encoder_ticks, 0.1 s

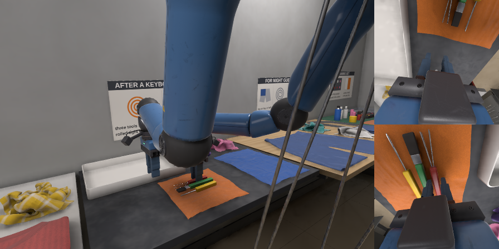R joints -25 17 71 0 -88 -64, 493 -20 24, 0 0 -100, 100 0 0, 22. L joints -8 11 91 0 -102 -82, 502 156 91, 0 0 -100, -100 0 0, 30. Torso joints 767. Base. Camera -127 381 388, 84 -50 -20, -51 -86 -4
1760,2242,2857,2049,1043,1315,22,1957,2178,3084,2049,882,1115,30,767,0,0,2048

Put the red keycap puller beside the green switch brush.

1760,2241,2858,2049,1043,1315,30,1957,2178,3084,2049,882,1115,30,767,0,0,2048
